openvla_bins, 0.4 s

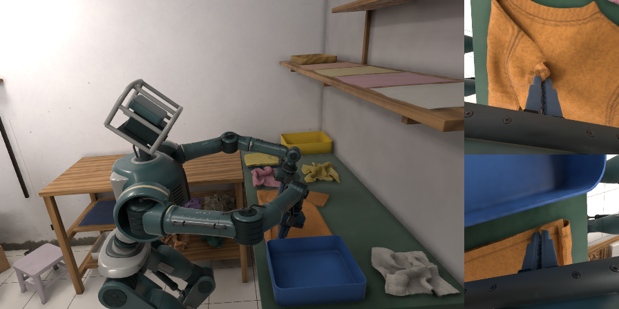R 180 315 1086, -24 91 34, -97 -21 -12, 3. L 231 189 1381, -23 91 34, 97 20 12, 4. Base. Camera 723, -7 -93 -36

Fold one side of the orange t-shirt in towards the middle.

130 129 129 128 128 128 12 134 132 130 128 128 128 14 128 128 128
